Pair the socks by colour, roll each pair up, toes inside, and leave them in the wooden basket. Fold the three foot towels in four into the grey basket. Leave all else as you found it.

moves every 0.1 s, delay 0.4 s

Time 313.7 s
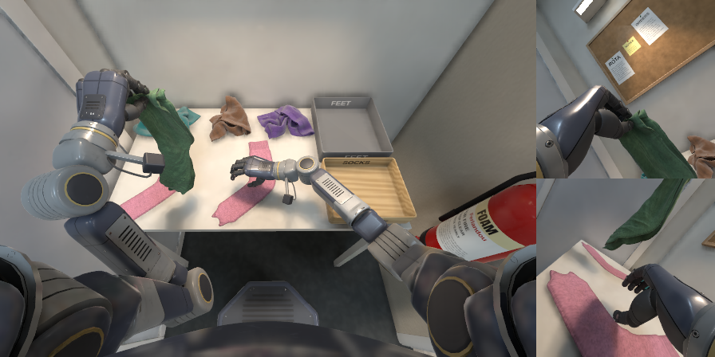C558 R477660346444582511420443517050t515514625i521579626m504579625r487580622l473582610e570621277 L437569340499557582500582443001t514464625i520448626m503448627r487453622l472451609e456630255 E500558

hold
hold
hold
hold
hold
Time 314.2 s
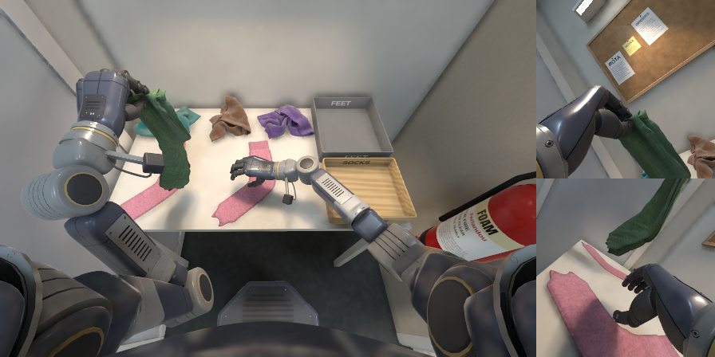C558 R477660346444582511420443517050t515514625i521579626m504579625r487580622l473582610e570621276 L437569340499557582500582443001t514464625i520448626m503448627r487453622l472451609e456630255 E500558

hold
hold
hold
hold
hold
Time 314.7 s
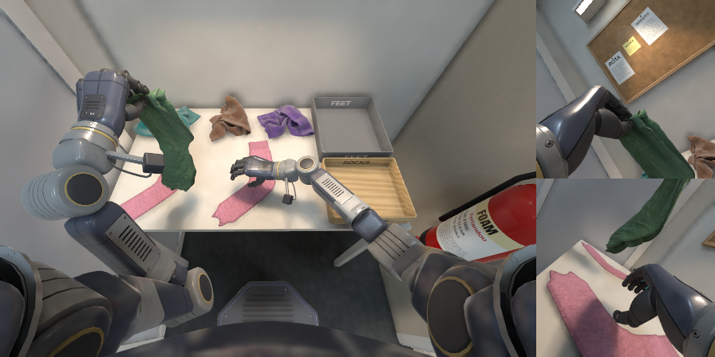C558 R477660346444582511420443517050t515514625i521579626m504579625r487580622l473582610e570621276 L437569340499557582500582443001t514464625i520448626m503448627r487453622l472451609e456630255 E500558

hold
hold
hold
hold
hold
